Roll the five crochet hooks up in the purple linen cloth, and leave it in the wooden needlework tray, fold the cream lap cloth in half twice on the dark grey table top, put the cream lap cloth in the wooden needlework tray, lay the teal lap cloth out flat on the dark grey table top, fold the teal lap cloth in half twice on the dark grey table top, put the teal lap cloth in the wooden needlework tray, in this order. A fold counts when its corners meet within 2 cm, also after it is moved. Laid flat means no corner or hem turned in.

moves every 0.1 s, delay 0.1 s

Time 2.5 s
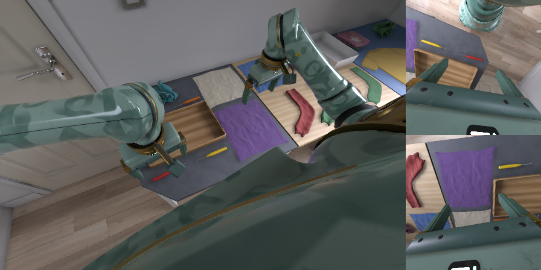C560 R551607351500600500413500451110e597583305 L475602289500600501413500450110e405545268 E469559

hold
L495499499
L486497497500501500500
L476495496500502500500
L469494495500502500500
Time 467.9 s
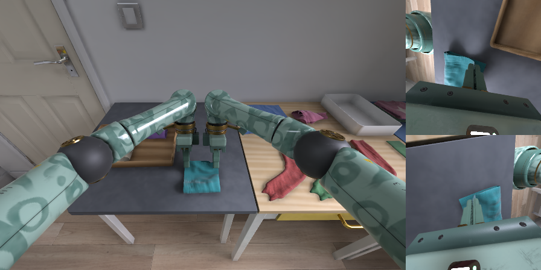C542 R513619337499593464499464407002e557559300 L488618340499593464501536593002e444562301 E500542

R500504502499500500500 L500504501
R500504501499500500500 L500503501499500500500
R500503501499500500500 L500503502
R500503501499500500500 L500503502499500500500
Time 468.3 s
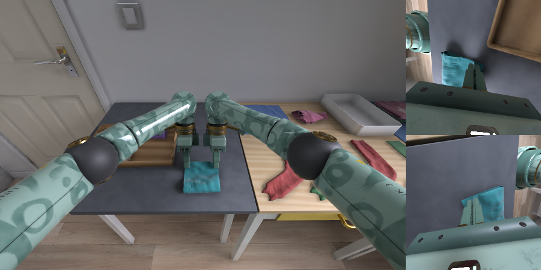C542 R513621338499593463499463407002e554560300 L488620340499593462501538593002e447562301 E500542

R500503501499500500500 L500503501
R500503501 L500502501
hold
hold
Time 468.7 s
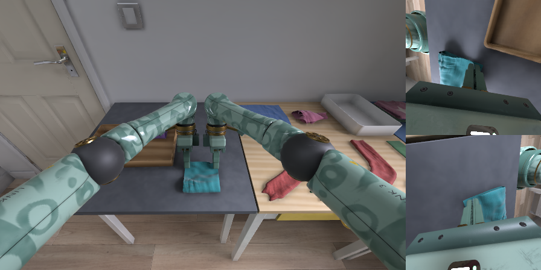C542 R513622339499592461499461408002e550560299 L488622341499592461501539592002e451562301 E500542

hold
R500499500500500500512 L500499500499500500512
hold
R500499500 L501498500
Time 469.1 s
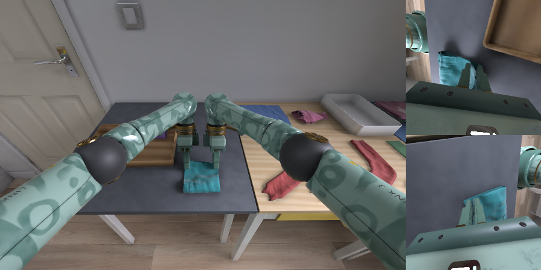C542 R513622339499592461499461408014e550560299 L488622342499592461501539592014e452562301 E500542

hold
hold
R500499500
hold
hold
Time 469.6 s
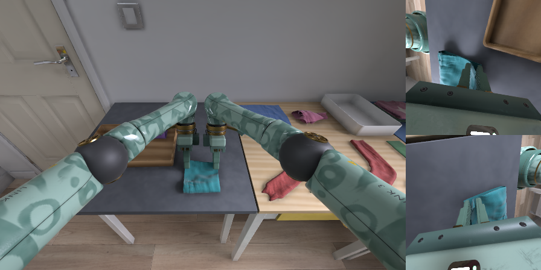C542 R513622340499592461499461408014e550560299 L488621342499592460501540592014e452561301 E500542

R500499499
hold
hold
R500497500501500500500 L500497501502500500500
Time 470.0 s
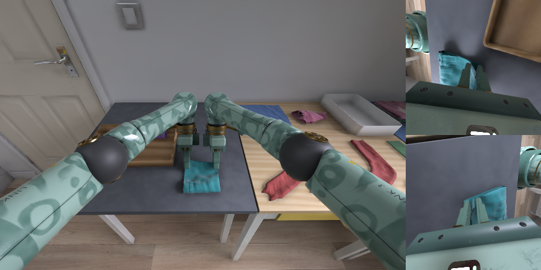C542 R513622340499592461499461408014e550560299 L488622342499592460501540592014e452561301 E500542

R500495501503500500500 L500495501504500500500
R500492503504500499500 L499493502505500500500
R500491504505500499503 L499492503505500500503
R501490503507500500500 L499490502506500500500
